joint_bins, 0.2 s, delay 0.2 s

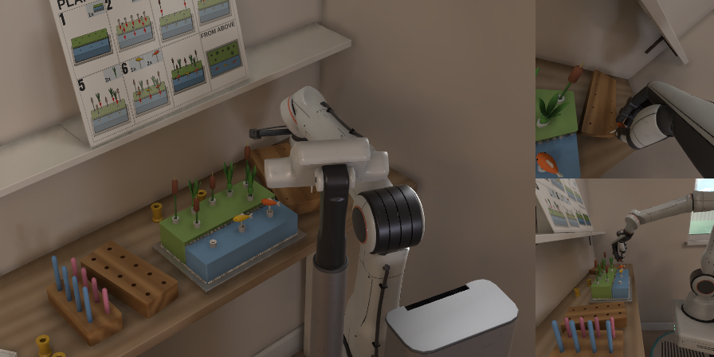R joints 9 -13 114 -42 53 17, 549 -141 117, -1 -16 -99, 87 -48 7, 6, tips 22 53 176, 34 80 178, 9 81 178, -14 57 86, -30 57 77. Torso joints 301. Base. Camera -924 670 1292, 74 -35 -58, -43 -90 0

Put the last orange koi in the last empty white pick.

106 114 133 108 156 143 0 128 128 128 128 128 128 128 128 128 128 128 127 127 129 126 128 128 128 128
